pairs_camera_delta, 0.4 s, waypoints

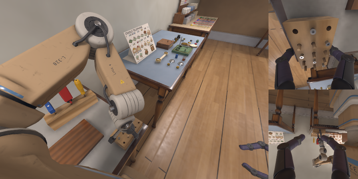R 394 236 371, -75 11 66, -47 61 -63, 46, tips 0 -32 145, 0 31 146. L -37 206 538, 1 53 85, -81 -49 32, 84, tips 0 49 145, 0 -51 147. Base. Head 28 44. Camera 554, 0 -72 -70

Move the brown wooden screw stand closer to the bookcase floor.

R: position x=+0 y=+0 z=+0 grip=-1 thumb thumb_x=+0 thumb_y=+0 thumb_z=+0 index index_x=+0 index_y=+0 index_z=+0 | L: position x=+0 y=+0 z=+0 grip=+5 thumb thumb_x=+0 thumb_y=+3 thumb_z=+0 index index_x=+0 index_y=-4 index_z=+0 | base forward=+0 left=+0 turn_left=+0.0
